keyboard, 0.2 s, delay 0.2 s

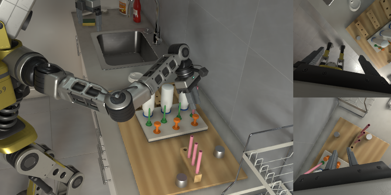R 200 701 940, 35 91 -21, -51 0 -86, 29. L -238 553 1311, 0 100 0, 77 0 -64, 110. Base. Camera 949, 1 58 81, 100 -2 0

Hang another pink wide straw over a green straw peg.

R> a4 f10 s40 e6
